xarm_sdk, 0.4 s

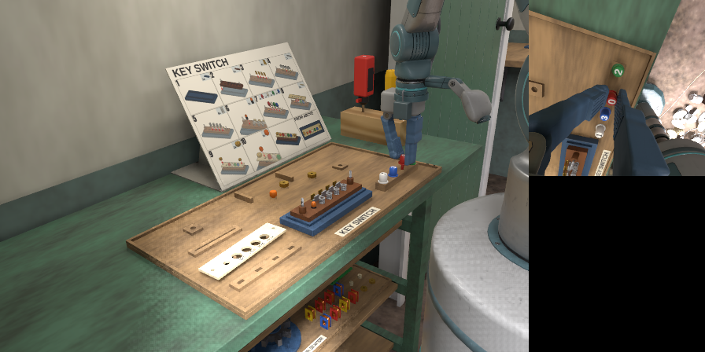R 505 -169 54, -1 -1 -100, -92 -39 1, 15. Camera -243 485 442, 85 -35 -40, -41 -91 -6
arm.set_servo_cartesian([505.0, -168.6, 54.2, 179.3, -0.4, -67.0])
arm.set_gripper_position(138)

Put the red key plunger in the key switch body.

arm.set_servo_cartesian([491.4, -121.4, 89.2, 179.2, 0.1, -67.1])
arm.set_gripper_position(77)
